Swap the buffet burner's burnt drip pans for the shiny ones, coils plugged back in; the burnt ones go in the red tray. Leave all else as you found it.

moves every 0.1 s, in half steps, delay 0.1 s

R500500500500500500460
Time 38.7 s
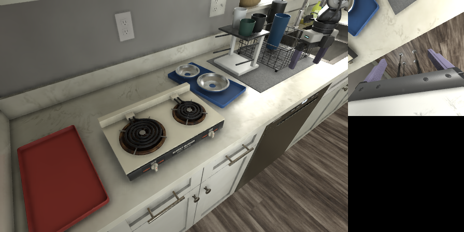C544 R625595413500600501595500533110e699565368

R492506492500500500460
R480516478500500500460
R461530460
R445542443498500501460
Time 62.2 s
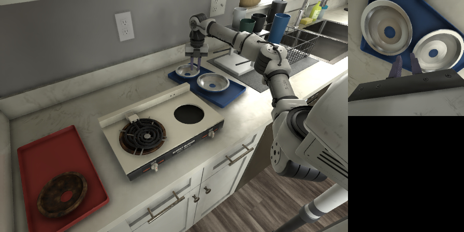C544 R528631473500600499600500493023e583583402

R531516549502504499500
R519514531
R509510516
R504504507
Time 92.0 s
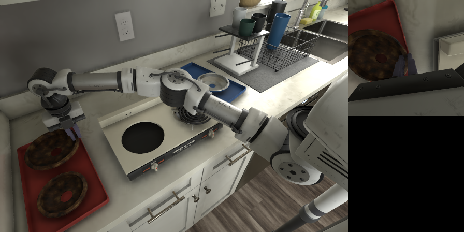C544 R409634355500600500583500556010e501582361

R486534496
R496528501
R498518501
R500510500
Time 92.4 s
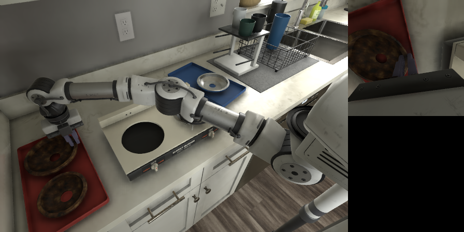C544 R406641354500600500583500556010e497587356

R500504500500500500513
hold
R500500500
hold
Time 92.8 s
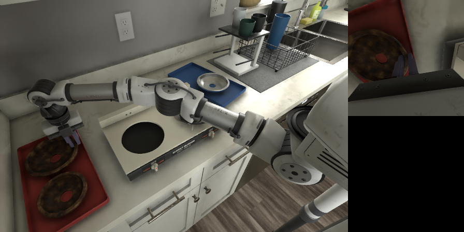C544 R406642354500600500583500556023e497587356

hold
hold
R503480500
R510458505
R528438521
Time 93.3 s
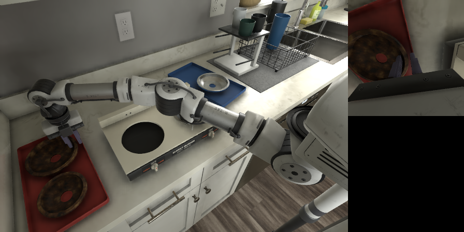C544 R407639354500600500583500556023e498585357

R548430535
R567436548
R578450555
R584468560
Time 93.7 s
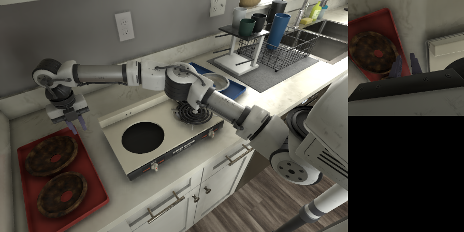C544 R418626362499600500583501556023e510577371

R588482561
R591496565
R591502565
R591504565
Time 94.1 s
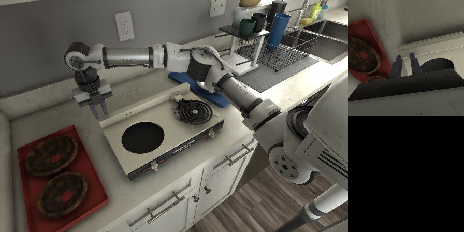C544 R436623375499600500583501556023e529574386

R591502565
R591502565
R591500565e590492532
R591502565e587492526
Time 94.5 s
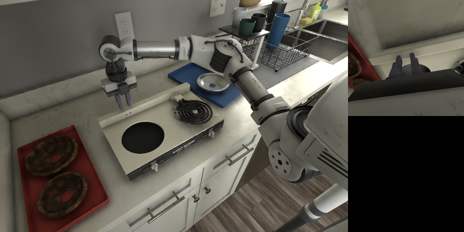C544 R455623389499600500583501556023e549573395

R591500565
R590502563499500498500
R590502563
R591500565
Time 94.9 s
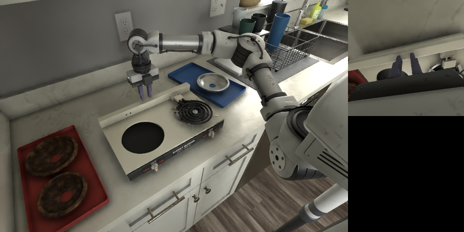C544 R474623403499600500583501556023e567573399

R591500565
R591500565
R589500566
R589498566
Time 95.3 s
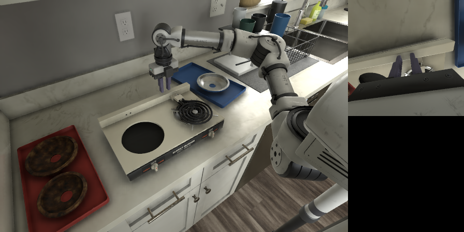C544 R493623416499600500583500556023e584574399

R591496565
R590498563
R590502563
R587514563
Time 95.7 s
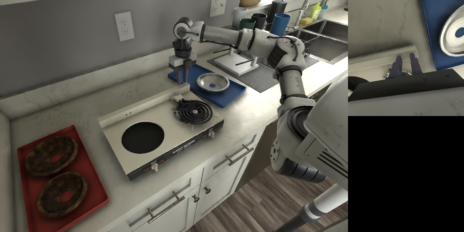C544 R510623428500600500583500556023e595575398

R584526560
R570538549
R553544539
R536540527
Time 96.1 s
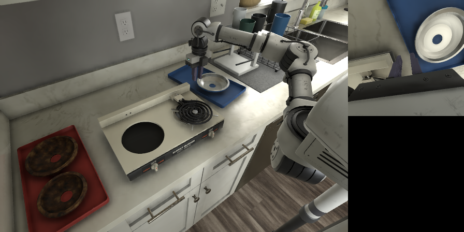C544 R527627441500600500583500556023e605579396

R524532516
R511518507
R504508502
R500502500
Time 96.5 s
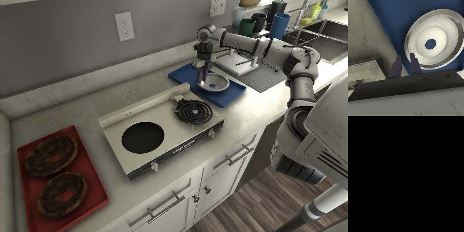C544 R532634445500600500583500556023e609583395

hold
hold
R500516500
R503530500
R503534500
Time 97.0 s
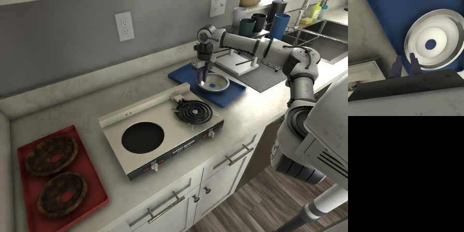C544 R532637445500600500583500556023e609584396

R503526500
R501516502
hold
hold
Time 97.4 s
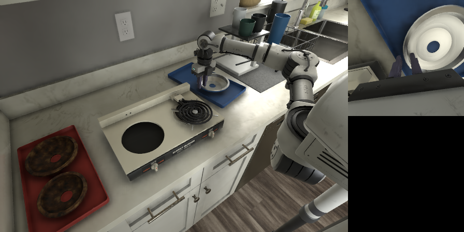C544 R533641445500600500583500556023e609586396

R500500500500500500477
hold
hold
hold
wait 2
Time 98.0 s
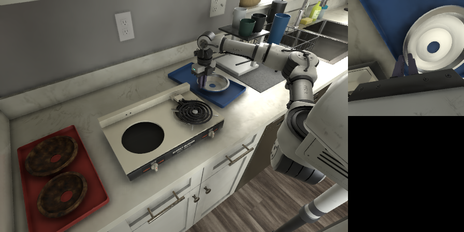C544 R533641445500600500583500556010e609586396

hold
hold
R500478497
R501456489
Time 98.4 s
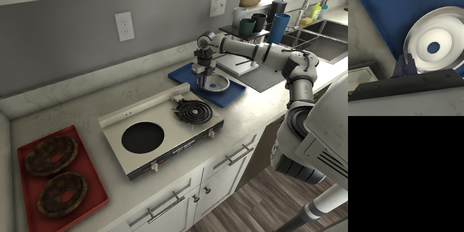C544 R533640445500600500583500556010e609586396

R501442460e514460486
R499442430
R494454406
R486466394
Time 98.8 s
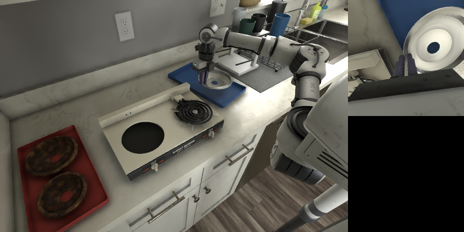C544 R533629432500600501583500556010e614578392

R477468392
R466464395
R456456401
R448452408
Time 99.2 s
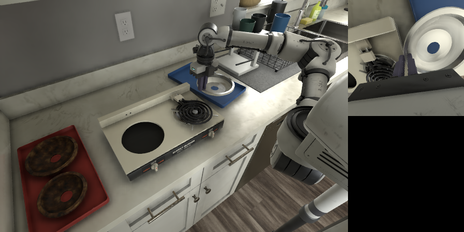C544 R528623413500600501583500556010e616574390

R438452414
R428460417
R420472421e426482521
R414484423e414500528
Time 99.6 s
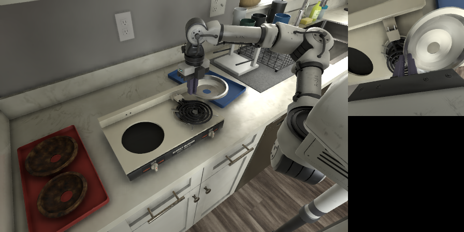C544 R512613393500600500583500556009e603566392

R411492429
R408498431
R405502434e394502514
R403506435e387518514
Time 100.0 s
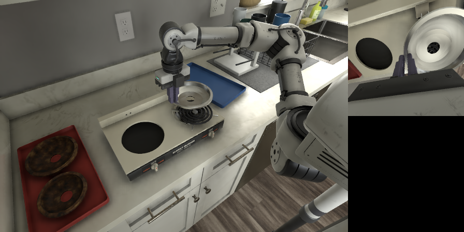C544 R493613378500600500583500556009e582565396

R403510438
R406512438
R409514435
R412518436
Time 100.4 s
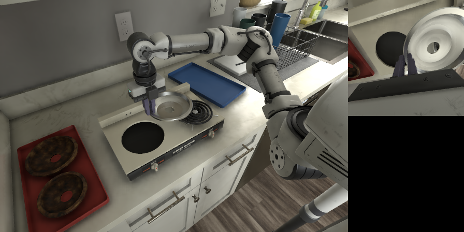C544 R473615364500600500583500556009e558567395

R423520439
R436522446
R455518459
R470512470
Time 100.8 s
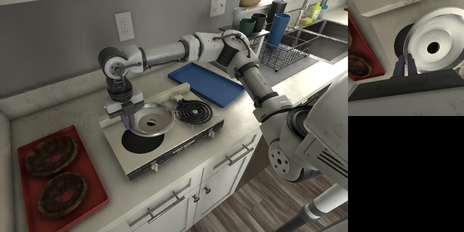C544 R460620353500600500583500556009e542568391

R484506484
R492502494
R499500498
hold
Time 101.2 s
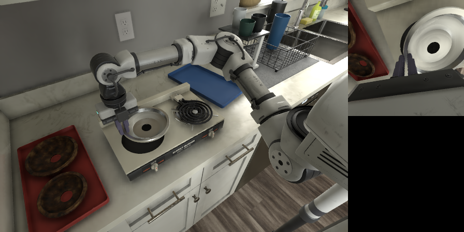C544 R457621350499600500583501556009e540568390

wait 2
R491512492
R483524483502500499500
R482536481
R487540488
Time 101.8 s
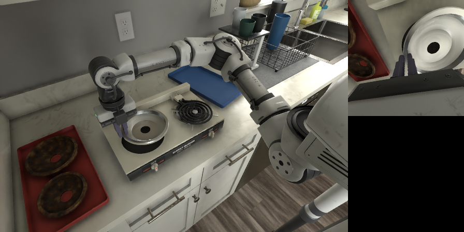C544 R455624348500600500583500556009e536570389

R492538494
R497532497
R500524497
R500518500
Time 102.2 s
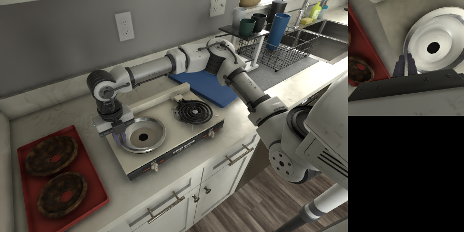C544 R454631347500600500583500556009e535573389

hold
R500504500500500500514
hold
hold
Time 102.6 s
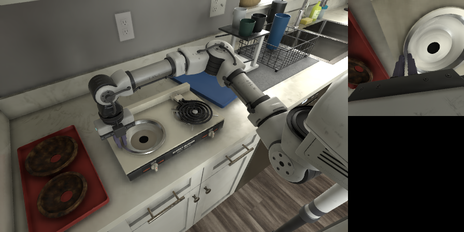C544 R454633347499600500583500556010e534574389

hold
hold
hold
hold
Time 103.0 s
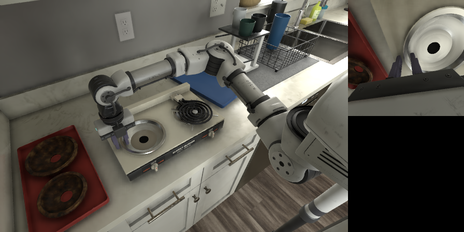C544 R454634347499600500583500556023e534574389

hold
R504480505
R513462515
R536460540
R557470564499498498523
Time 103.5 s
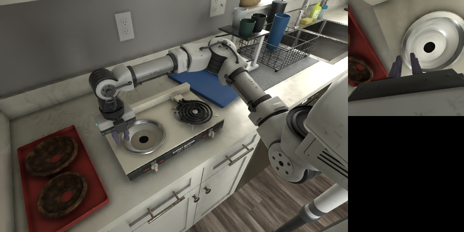C544 R455629349499600500583500556023e536572390

R571480581
R574486584500500500500
R575490583
R575490583
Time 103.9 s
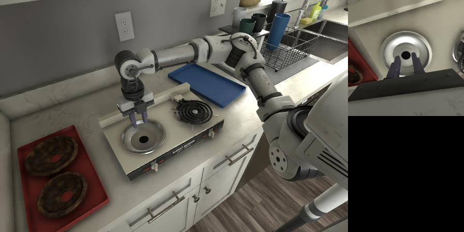C544 R470625366499600500582501557037e553571396

R577492585e594500512
R577492585
R575494586
R572498583
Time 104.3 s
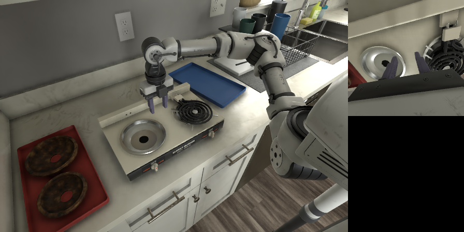C544 R486623384499600500582500557046e573572399

R565498574
R556496563
R541498546
R530500532
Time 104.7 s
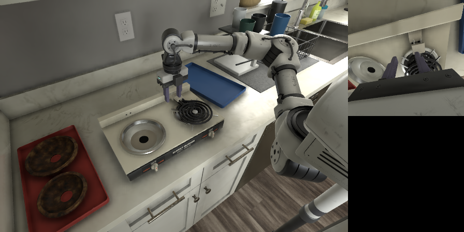C544 R499622399500600500582500557046e590574399

R515500518
R506500508
hold
hold
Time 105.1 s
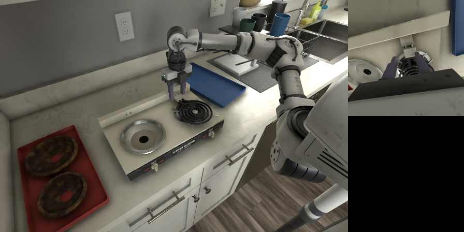C544 R502622402500600500582500557046e592575398

hold
R509514511
R515526518
R516532516
R506528508500498500500
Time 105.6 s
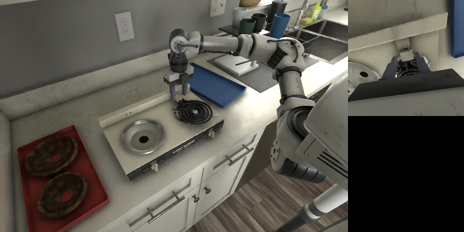C544 R504626404500600500582500557046e594576398

R501518502
R500508500500500500500
hold
hold
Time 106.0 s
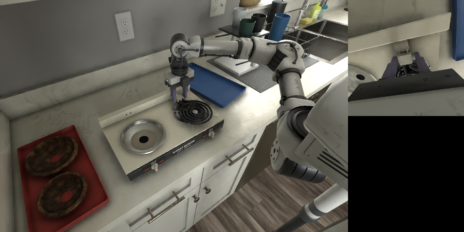C544 R504629405500600500582500557046e595579399

R500500500500500500460
R500500500500500500460
R500500500500500500460
R500498500500500500461
hold
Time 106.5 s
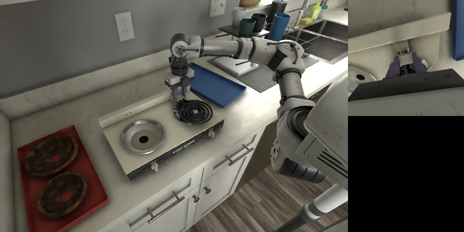C544 R504629405500600500582500557034e595579399

hold
R500500500
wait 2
R492484496
R480470488
R454472471
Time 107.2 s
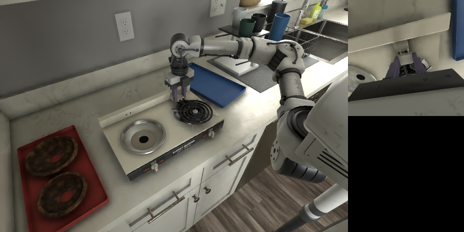C544 R504628404500600500582500557033e594578399

R430484454
R415494446
R411498444
R411502444
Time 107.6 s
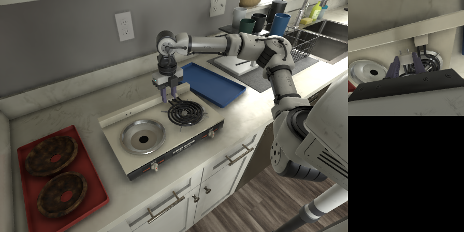C544 R491624396500600500582500557033e581575400

R411504444
R412508446500498500500
R416512447
R427516454
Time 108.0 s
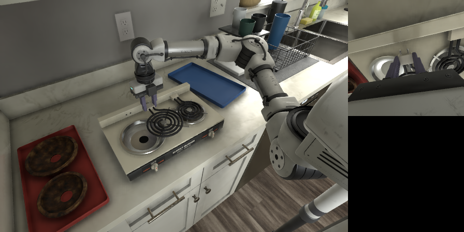C544 R470625383500600500582499558033e557575398

R439518462
R460520474
R476520484
R489514493
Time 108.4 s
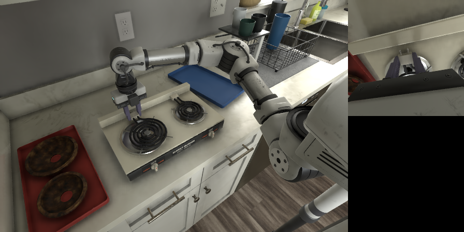C544 R459629376500600500582500558033e548576396

R496506498
hold
hold
hold
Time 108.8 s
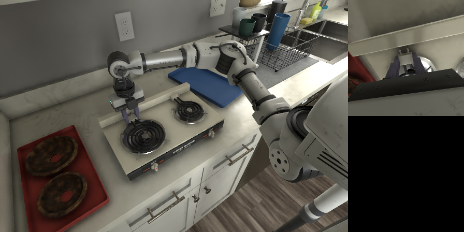C544 R458631375500600500582500558033e546577395

R495504507
R490508513
R489508517
R490504516
R490502516
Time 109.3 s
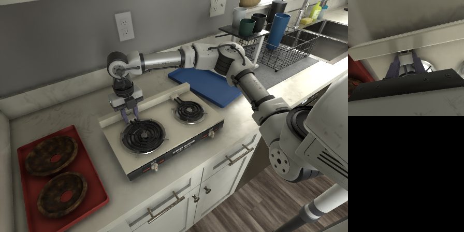C544 R456632378500600500582500558033e545578395

R489504517
R490504513
R492506512
hold
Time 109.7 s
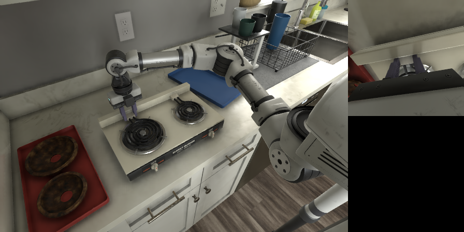C544 R455632380500600500582500558033e544579395

hold
R498502504
R502502499501500502513
R503500497
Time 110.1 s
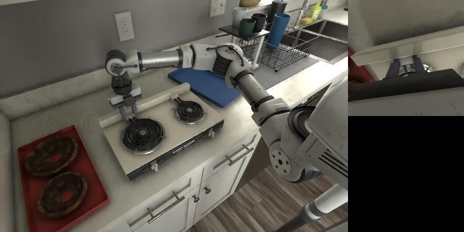C544 R455632380501600500582500557033e544579395

hold
hold
R499498498
R500486497
